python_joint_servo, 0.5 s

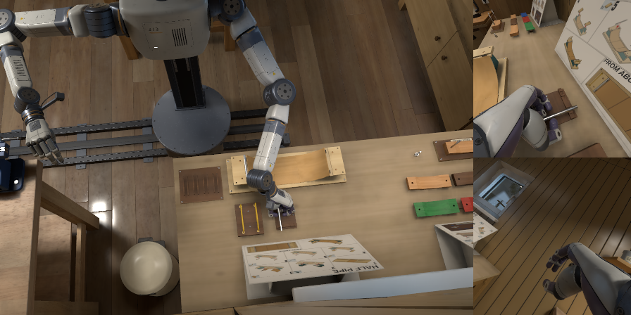R joints 123 102 -124 119 137 -3 -54, 538 -381 332, 73 29 -62, 57 22 79, 22, tips 15 28 124, 24 65 125, 6 65 125, -10 40 66, -22 39 59. L joints 61 29 -70 54 28 -73 134, 738 340 10, 45 -14 -88, -1 -99 16, 9, tips 18 -30 106, 18 -64 108, 6 -43 74, -10 -41 66, -21 -39 60. Torso joints 704. Base. Camera 1039 123 1528, -35 5 -94, 11 99 1
right.servo_j([2.139, 1.772, -2.173, 2.073, 2.399, -0.055, -0.938])
right.gripper.move(0.022)
right.move_thumb(0.015, 0.028, 0.124)
right.move_index(0.024, 0.065, 0.125)
right.move_middle(0.006, 0.065, 0.125)
right.move_ring(-0.010, 0.040, 0.066)
right.move_little(-0.022, 0.039, 0.059)
left.servo_j([1.057, 0.500, -1.219, 0.949, 0.497, -1.273, 2.330])
left.gripper.move(0.009)
left.move_thumb(0.018, -0.030, 0.106)
left.move_index(0.018, -0.064, 0.108)
left.move_middle(0.006, -0.043, 0.074)
left.move_ring(-0.010, -0.041, 0.066)
left.move_little(-0.021, -0.039, 0.060)
torso.move(0.704)
base.move(0.000, 0.000, 0.000)

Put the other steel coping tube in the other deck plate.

right.servo_j([2.141, 1.771, -2.174, 2.072, 2.400, -0.055, -0.939])
right.move_little(-0.021, 0.039, 0.059)
left.servo_j([1.055, 0.493, -1.220, 0.938, 0.494, -1.267, 2.331])
left.gripper.move(0.002)
left.move_thumb(0.018, -0.035, 0.106)
left.move_index(0.019, -0.059, 0.108)
left.move_ring(-0.010, -0.040, 0.066)
left.move_little(-0.020, -0.039, 0.059)
